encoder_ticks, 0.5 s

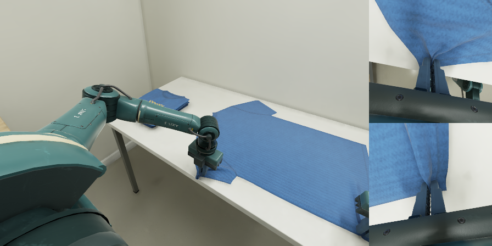R joints 84 35 -107 71 -88 70 -144, 549 -239 819, -1 0 -100, 1 -100 0, 4. L joints 76 49 -98 102 -103 74 -125, 441 226 820, 0 1 -100, 0 -100 -1, 4. Torso joints 394. Base. Head 37 37. Camera 99 52 1336, 63 48 -61, 60 -80 0
3000,2441,833,2853,1047,2840,408,4,2918,2604,930,3207,873,2894,630,4,394,0,0,2048,2471,2472

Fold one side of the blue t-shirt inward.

3020,2481,829,2942,1032,2848,463,6,2926,2626,933,3262,876,2915,660,0,395,0,0,2048,2471,2472
